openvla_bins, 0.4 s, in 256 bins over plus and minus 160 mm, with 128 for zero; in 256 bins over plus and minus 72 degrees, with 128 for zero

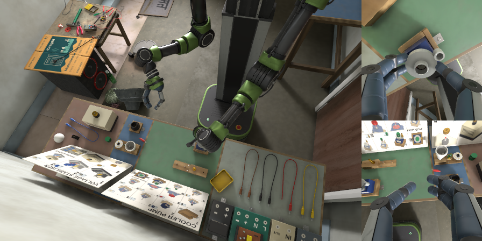R -141 -73 1021, -14 90 41, -94 -25 23, 20, tips 0 -19 146, 12 18 146, -12 18 147. L 113 112 1062, 14 37 92, -52 -76 39, 48, tips 0 33 145, 12 -32 147, -12 -33 147. Base. Camera 1912, -12 -39 -91

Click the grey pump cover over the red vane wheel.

128 128 128 128 128 128 40 128 128 128 128 128 128 128 128 128 129 131 136 128 128 128 64 128 114 122 128 139 124 128 139 124 128 128 128
